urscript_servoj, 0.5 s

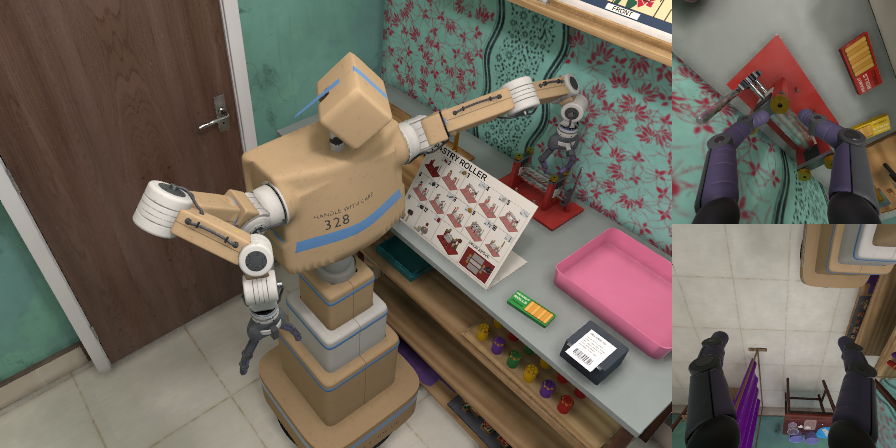R joints -13 134 16 133 -56 27 64, 274 -383 229, 0 0 -100, 0 100 0, 126, tips 0 -74 146, 0 74 147. L joints -50 130 -75 55 63 45 -150, 216 738 185, 0 1 -100, -60 -80 0, 34, tips 0 25 146, 0 -25 146. Torso joints 503. Base. Camera 961 -687 1345, -58 42 -69, 60 80 -2
servoj([-0.2259, 2.3375, 0.2800, 2.3275, -0.9825, 0.4795, 1.1137]) # right
rq_move(0) # right
set_thumb([0.000, -0.074, 0.146]) # right
set_index([0.000, 0.074, 0.147]) # right
servoj([-0.8812, 2.2753, -1.3094, 0.9684, 1.1008, 0.7804, -2.6176]) # left
rq_move(187) # left
set_thumb([0.000, 0.025, 0.146]) # left
set_index([0.000, -0.025, 0.146]) # left
set_torso([0.503])
set_base([0.000, 0.000, 0.0000])

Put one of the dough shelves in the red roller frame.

servoj([-0.2259, 2.3379, 0.2807, 2.3276, -0.9822, 0.4800, 1.1146]) # right
servoj([-0.6133, 2.2673, -1.5910, 1.2825, 1.0180, 0.7918, -2.2739]) # left
rq_move(188) # left
